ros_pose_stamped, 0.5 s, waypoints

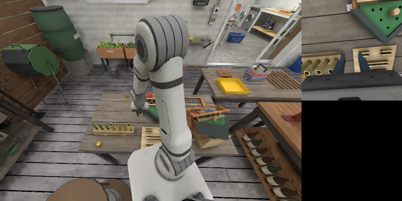R 403 77 154, 0 0 -100, -32 -95 0, 33. Base. Head -17 50. Camera -3 127 789, 62 -19 -76, -29 -96 0
pose: {position: {x: 0.4028, y: 0.0771, z: 0.1545}, orientation: {x: 0.987, y: -0.163, z: 0.000, w: 0.001}}
gripper: {position: 0.0332}
base: {forward: 0.0000, left: 0.0000, turn_left: 0.000}
head: {pan: -0.299, tilt: 0.868}

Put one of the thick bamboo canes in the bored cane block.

pose: {position: {x: 0.3640, y: 0.1771, z: 0.1380}, orientation: {x: 0.987, y: -0.163, z: -0.001, w: -0.003}}
base: {forward: -0.0001, left: 0.0000, turn_left: 0.000}
